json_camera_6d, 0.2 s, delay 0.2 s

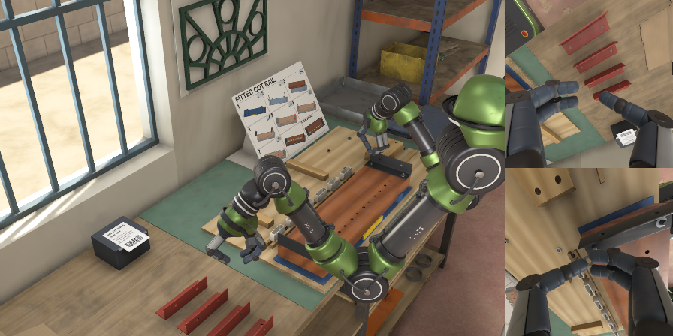R 396 -54 1776, 0 85 53, 57 44 -70, 2, tips 0 -10 129, 12 9 130, -12 8 131. L -39 216 1223, -6 85 53, -95 12 -30, 26, tips 0 22 129, 12 -21 130, -12 -21 130. Base. Camera 1033, -2 -84 -54
{"right": {"position": [0.396, -0.054, 1.776], "rotation": [0.823, -0.298, 0.484, 0.569, 0.438, -0.696], "gripper": 0.002, "thumb": [0.000, -0.010, 0.129], "index": [0.012, 0.009, 0.130], "middle": [-0.012, 0.008, 0.131]}, "left": {"position": [-0.039, 0.216, 1.223], "rotation": [0.314, 0.520, -0.795, -0.948, 0.120, -0.295], "gripper": 0.026, "thumb": [0.000, 0.022, 0.129], "index": [0.012, -0.021, 0.130], "middle": [-0.012, -0.021, 0.130]}, "base": [0.000, 0.000, 0.000]}

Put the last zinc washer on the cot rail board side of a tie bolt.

{"right": {"position": [0.399, -0.038, 1.774], "rotation": [0.797, -0.337, 0.500, 0.603, 0.419, -0.679], "gripper": 0.000, "thumb": [0.000, -0.007, 0.127], "index": [0.012, 0.006, 0.129], "middle": [-0.012, 0.006, 0.129]}, "left": {"position": [-0.039, 0.215, 1.223], "rotation": [0.314, 0.520, -0.795, -0.948, 0.121, -0.295], "gripper": 0.026, "thumb": [0.000, 0.022, 0.129], "index": [0.012, -0.021, 0.130], "middle": [-0.012, -0.021, 0.131]}, "base": [0.000, 0.000, 0.000]}
